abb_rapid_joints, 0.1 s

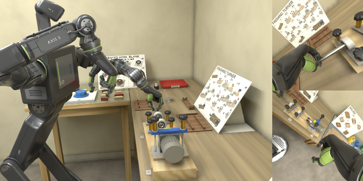R joints 127 68 -99 111 104 -94 27, 386 -300 1168, -33 -10 -94, 90 27 -34, 26, tips 15 18 124, 15 75 126, 7 44 74, -10 40 66, -22 39 60. L joints 59 49 -71 112 35 -80 77, 509 206 906, 0 -5 -100, -97 -25 1, 9, tips 15 -35 124, 23 -59 125, 7 -59 125, -10 -43 56, -22 -41 51. Torso joints 450. Base. Camera 677 -1043 1407, -21 93 -29, 98 20 -5
T_ROB_R: MoveAbsJ [126.8,68.1,-98.7,110.9,104.1,-93.6,27.0], vmax, fine, tool0;
T_ROB_R: g_MoveTo 26.2;
T_ROB_R: Set_thumb [15.0,18.4,124.2];
T_ROB_R: Set_index [14.8,75.4,125.8];
T_ROB_R: Set_middle [6.6,43.9,73.9];
T_ROB_R: Set_ring [-9.8,40.0,65.8];
T_ROB_R: Set_little [-21.5,38.8,59.6];
T_ROB_L: MoveAbsJ [58.9,48.9,-71.4,111.7,34.7,-79.9,77.1], vmax, fine, tool0;
T_ROB_L: g_MoveTo 9.1;
T_ROB_L: Set_thumb [15.2,-35.1,124.2];
T_ROB_L: Set_index [23.0,-59.1,124.7];
T_ROB_L: Set_middle [7.1,-59.2,125.2];
T_ROB_L: Set_ring [-10.0,-43.4,55.6];
T_ROB_L: Set_little [-21.9,-41.3,51.0];
Set_torso [449.8];
Set_base [0.0,0.0,0.0];

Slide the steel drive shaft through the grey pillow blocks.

T_ROB_R: Set_thumb [15.2,18.5,124.2];
T_ROB_R: Set_index [14.8,75.2,125.8];
T_ROB_R: Set_middle [6.6,43.8,73.5];
T_ROB_R: Set_ring [-9.8,40.0,65.5];
T_ROB_R: Set_little [-21.4,38.8,59.6];
T_ROB_L: MoveAbsJ [60.5,47.4,-71.9,111.7,34.9,-84.1,76.6], vmax, fine, tool0;
T_ROB_L: g_MoveTo 0.0;
T_ROB_L: Set_thumb [18.3,-62.0,112.5];
T_ROB_L: Set_index [21.4,-47.5,120.6];
T_ROB_L: Set_middle [5.5,-46.0,118.2];
T_ROB_L: Set_ring [-10.1,-43.6,55.4];
T_ROB_L: Set_little [-21.2,-40.5,51.8];
Set_base [0.1,-0.2,0.0];
